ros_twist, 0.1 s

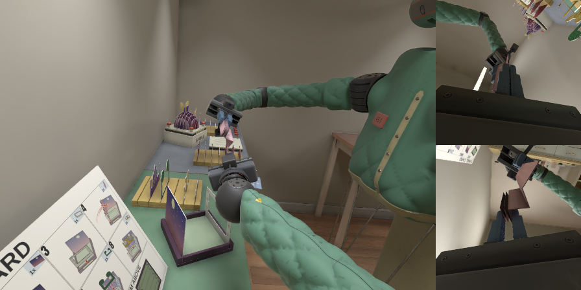R 633 -31 343, 1 100 -3, -93 0 -36, 14. L 616 42 258, -1 -100 3, 94 -2 -34, 0. Camera 694 681 519, -6 -94 -33, -100 3 8

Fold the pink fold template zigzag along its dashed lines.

right_twist: {linear: {x: -0.027, y: 0.003, z: -0.032}, angular: {x: 0.00, y: -0.46, z: 0.01}}
right_gripper: {position: 0.000}
left_twist: {linear: {x: -0.001, y: 0.001, z: 0.004}, angular: {x: 0.00, y: 0.46, z: -0.04}}
left_gripper: {position: 0.000}
